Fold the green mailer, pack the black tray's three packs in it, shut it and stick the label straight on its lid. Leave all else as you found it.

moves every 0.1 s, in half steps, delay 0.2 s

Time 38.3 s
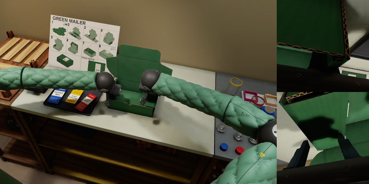C545 R530707450514586550403501526062e606630333 L479720463512586549403500525010e348663418

R526530491495500484500
R518512493
hold
R502500498500500498500
hold
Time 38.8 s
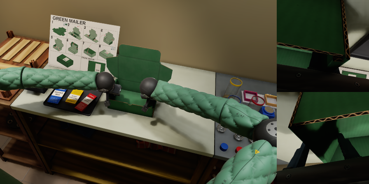C545 R535715449523585547404512525063e605631334 L479720463512586549403500525010e348663418

hold
R502498498498500500460
R502498498500500500460
R500498498500500500460
R500498498500500500460
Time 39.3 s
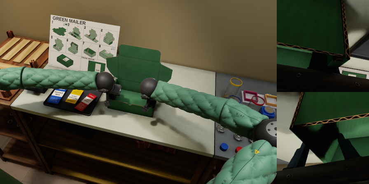C545 R535715449523585547404512525063e605631334 L479720463512586549403500525010e348663418

R504496498500500498461
L498512502502500500500
hold
hold
hold
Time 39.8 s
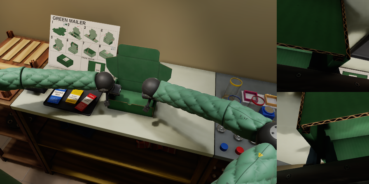C545 R535714449518585549403507524009e607633332 L479720463514586549403501526010e347663418

hold
R502512500498504500509e491504514
R504520500502506510500
R504526500500504506500
R502530500 L500510502
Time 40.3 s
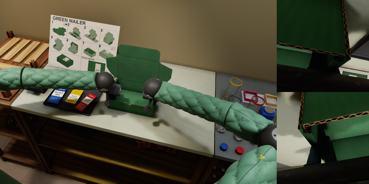C545 R535715449515585550403503524009e608634331 L479720463513586549403500525010e348663418

R502530500500502500500 L498510502
hold
hold
hold
hold
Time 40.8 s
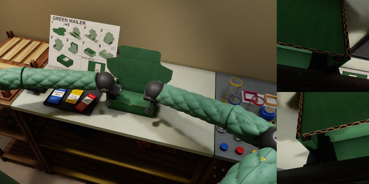C545 R535718449513586550403500525010e609636331 L479720463513586549403500525010e348663418

R502516500500502500530 L502502504504500500540
R502512500 L504494506504500500540
R502506500 L504488506504500498540e508494502
R500476496500500498500 L502474498502500498534
R495440482 L495436478
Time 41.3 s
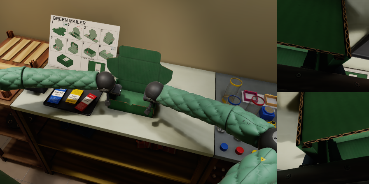C545 R536720449513586550403500525040e610636331 L480720464512586549403500525047e348662418

R491406468500502500500e501464480 L487400464
R493392462498506504500e501458474 L469390461498500500500
R501398464496512508500e499464476 L449412466492500502500
R515418473489526514500 L419450481486498505500
R525438483483536521500 L396486494480498505500e425504469
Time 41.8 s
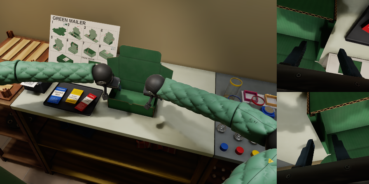C545 R535701443513587548404499528040e611626323 L475700457513587548403500525070e341652414

R532450487481542523500 L384502500478498505500e417510463
R533452485481544523500 L380500497478498505500e418518461
R533452483481544525500 L382498492478498505500e422518459
R535452483481544525500 L380498493478498505500e426518457
R535454483483542525500 L384500494480498507500e434518458
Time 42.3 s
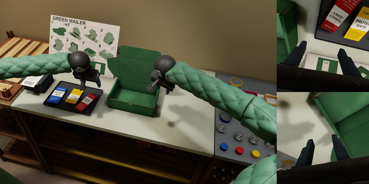C545 R542685438509595530422488561040e612622318 L446697455509594532403501524070e318654403

R535454485481544525500 L382500496478496507500e438518458
R535454485481544525500 L384500494478496507500e442518458
R533456485481542525500 L388504494478498505500e448520460
R535454485481542525500 L408532495476498507500e465522473
R531458485483540521500 L438556496478498507500
